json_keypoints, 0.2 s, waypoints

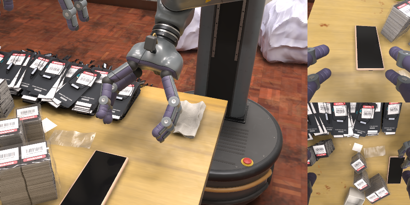R 693 -300 261, 0 0 -100, 0 100 0, 151, tips 22 -87 176, 22 87 176, -22 87 176, -22 -87 176. L 763 -79 88, 77 -10 -63, -6 -99 9, 98, tips 22 59 176, 22 -58 176, -22 -59 176, -22 58 176. Camera 1292 136 547, -77 -25 -58, -31 95 0
{"right": {"points": [693.4, -299.6, 380.6, 693.3, -385.4, 260.7, 693.3, -214.1, 260.6], "thumb": [22.1, -87.4, 176.0], "index": [22.1, 87.2, 176.1], "middle": [-22.1, 87.2, 176.1], "ring": [-22.1, -87.2, 176.1]}, "left": {"points": [670.4, -66.4, 163.7, 759.4, -137.2, 93.6, 766.4, -20.3, 83.0], "thumb": [21.9, 58.7, 176.1], "index": [22.1, -58.0, 176.1], "middle": [-22.1, -58.6, 176.0], "ring": [-22.1, 58.1, 176.1]}}

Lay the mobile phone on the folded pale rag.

{"right": {"points": [693.5, -300.1, 380.5, 693.5, -385.8, 260.5, 693.5, -214.5, 260.5]}, "left": {"points": [688.7, -102.7, 147.1, 792.7, -166.5, 92.2, 796.4, -48.5, 89.2], "thumb": [21.9, 59.0, 176.1], "index": [22.1, -58.4, 176.1], "middle": [-22.1, -59.1, 175.8], "ring": [-22.1, 58.2, 175.9]}}
